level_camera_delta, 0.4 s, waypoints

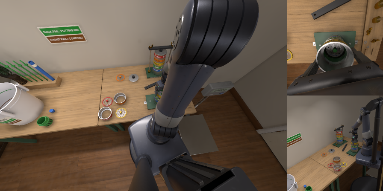R 140 592 366, 0 100 0, 93 0 38, 100. Base. Head -23 61. Camera 1555, 0 87 49, 100 0 0

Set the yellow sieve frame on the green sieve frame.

R500510500500500500491
